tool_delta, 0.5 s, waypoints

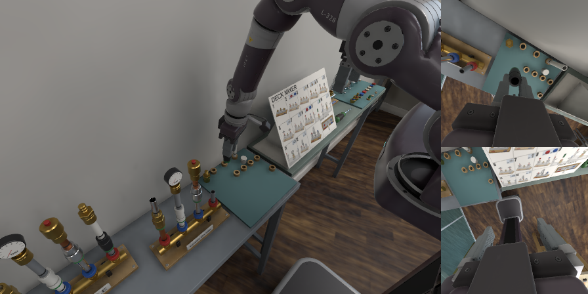R 373 294 638, 0 100 0, 72 0 69, 94. L 34 500 568, -11 99 7, 48 -1 88, 24. Base. Camera 677, 1 65 76, 100 -1 0

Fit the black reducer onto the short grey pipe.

R500500500500500500500 L483377465506500458476 B500500500
